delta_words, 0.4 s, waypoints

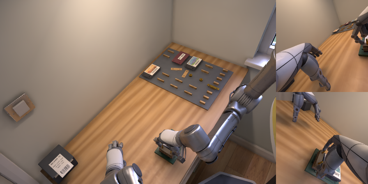R 52 902 438, 0 100 0, -79 0 61, 38, tips 13 13 127, 16 87 127, 7 48 70, -10 45 62. L -144 889 400, 6 94 33, 24 31 -92, 104, tips 9 10 133, 25 -112 135, 6 -113 135, -11 -113 131. Base. Camera 956, -6 75 66, 100 9 0

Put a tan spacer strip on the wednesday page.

R up 2 open 1t500499501i500501501m500500500r500500500 L right 0 tipaway 0
